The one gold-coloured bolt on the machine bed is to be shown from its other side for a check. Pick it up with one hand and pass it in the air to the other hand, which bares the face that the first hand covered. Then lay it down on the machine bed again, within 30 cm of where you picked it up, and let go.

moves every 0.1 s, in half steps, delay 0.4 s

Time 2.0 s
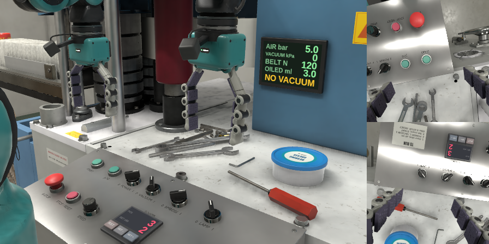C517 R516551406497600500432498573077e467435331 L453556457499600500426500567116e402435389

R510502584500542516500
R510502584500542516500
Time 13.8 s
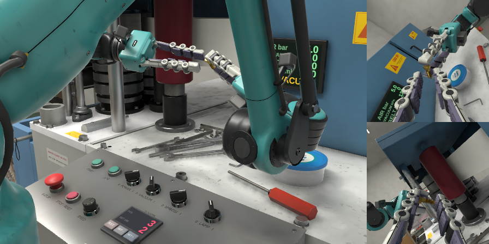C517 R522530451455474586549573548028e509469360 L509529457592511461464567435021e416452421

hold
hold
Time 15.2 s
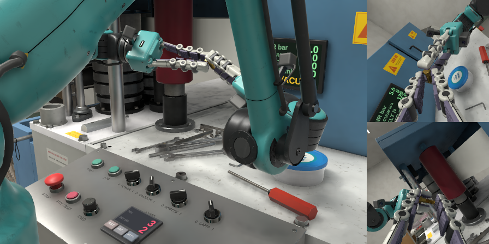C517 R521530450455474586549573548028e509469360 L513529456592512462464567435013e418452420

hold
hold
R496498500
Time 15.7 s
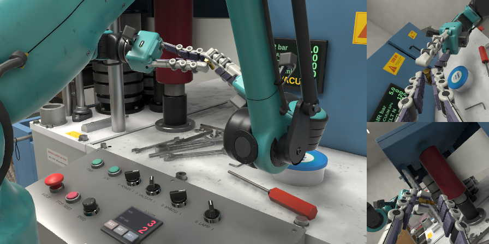C517 R522530451455474586549573548044e509469360 L513529456592512462464567435013e418452420

R507502480499500498500 L496496500
R516506468496500497500 L492498502
R526510453490500494500 L486508499
R537512440481500490500 L481524490
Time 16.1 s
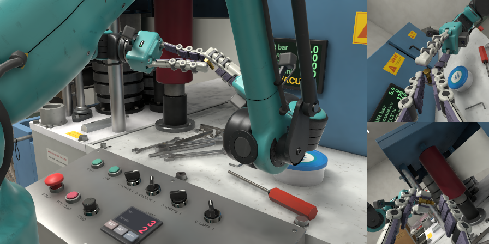C517 R522530451455474586549573548043e509469360 L513529456592512462464567435013e418452420

R549510431472500486500 L479544480
R561506429465500483500 L480564472503500501500
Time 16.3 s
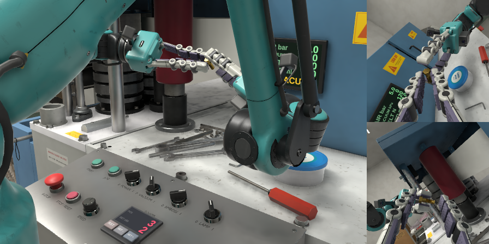C517 R522530449455474586549573548043e509469359 L513529456592512462464567435013e418452420

R568504429463500479500 L483572470507500508500
R574500431460500479500 L488568475513498518500
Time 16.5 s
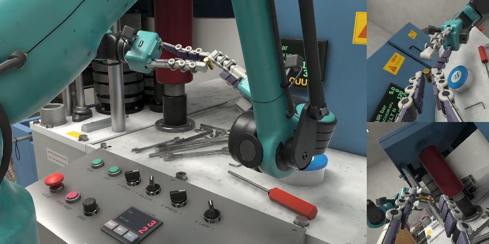C517 R524531446455476586550574546043e510469357 L512530456592512462464567435013e417452420

R575498433461500480500 L494558481518496529500
R574494435463500479500 L496546484524494535500
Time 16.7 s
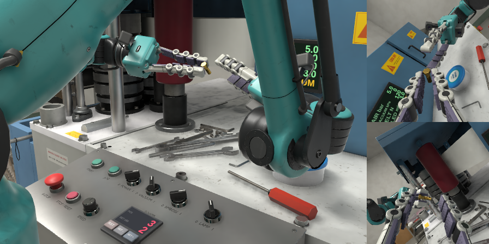C517 R530533439454487588553575539043e511463349 L510534454592511462465567435013e419455423

R565492445468500484500 L498540488525494536500
R551492460474500487500 L498538492526494538500
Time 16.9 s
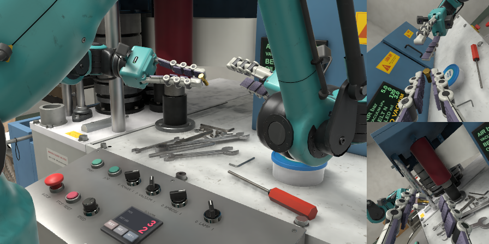C517 R536533433454499589558576531043e510459343 L509541451592514462464567436013e420457425

R532494475483502491500 L498538497527494540500
L500536496527496540500
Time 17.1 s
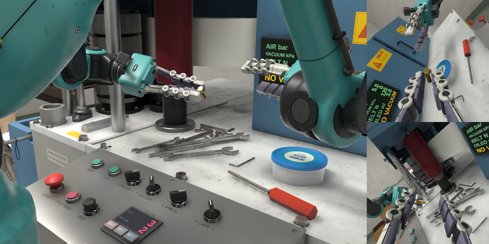C517 R542533427454512588562575522043e508455338 L509546450591523465459567439013e420454422

R504496495 L501534497527496540500
L501534497527496540500
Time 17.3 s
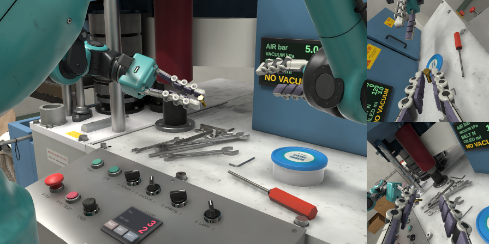C517 R548533423455522586566574515043e507453335 L509549449588535468452567443013e419451418

L502534499525496541500
L504534500524496539500
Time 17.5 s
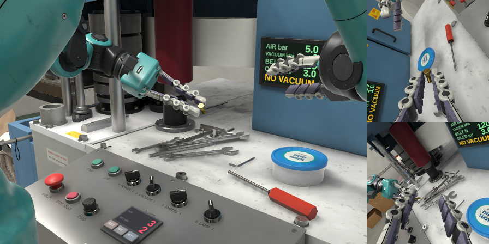C517 R551533421455528585567573512043e506452334 L509553448584548473446565447013e419448413

L505534502524498539500
L505534502525498541500
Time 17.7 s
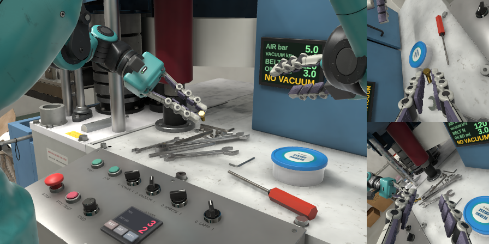C517 R551533420456528585568573511043e506452334 L509555448579556476440563451013e419447411

L507532505525498541500
L508530507524498542500
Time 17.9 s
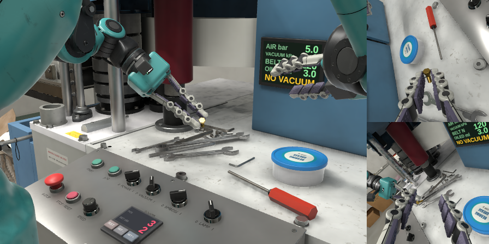C517 R552533420456528585568573511043e506452334 L510558448572567481433559455013e419445408

L511530508524500542500
L511528508524500542500
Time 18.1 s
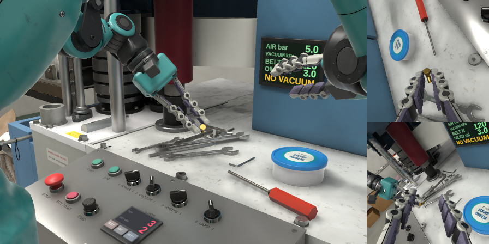C517 R552533420456528585568573511043e506452334 L511562448562578488426553459013e421444404

L511528508523500540500
L512526509521500541500
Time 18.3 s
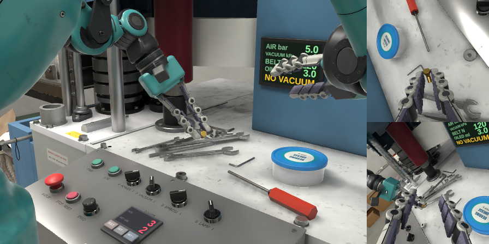C517 R552533420456528585568573511043e506452334 L511565448554584493421548462013e422444403

L513526511521500541500
L514526513522500543500
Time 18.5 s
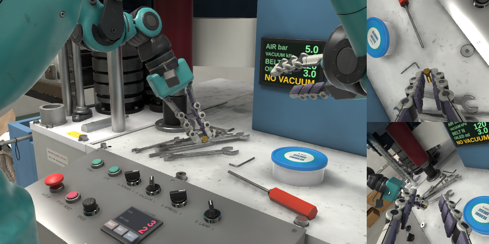C517 R552533420456528585568573511043e506452334 L513568449541591500414538465013e426446401

L514524513521498541500
L514524513517498539500
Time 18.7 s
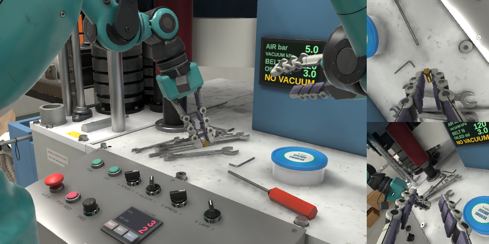C517 R552533420456528585568573511043e506452334 L514570450532594505411532467013e428447400

L512524509513500532500
L507528508510500522500
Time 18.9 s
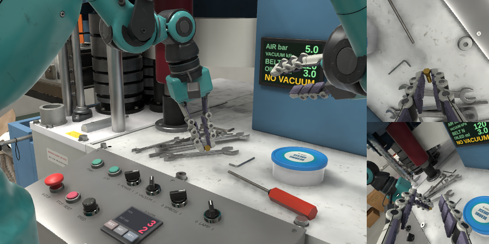C517 R552533420456528585568573511043e506452334 L515573451518598512407521469013e435451400

L502528503507500512500
L499524503503500505500
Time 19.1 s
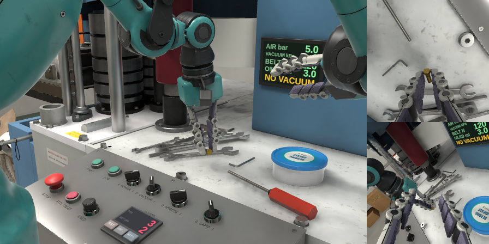C517 R552533420456528585568573511043e506452334 L516575452509598517406513470013e438452400

L498518501
L497512499
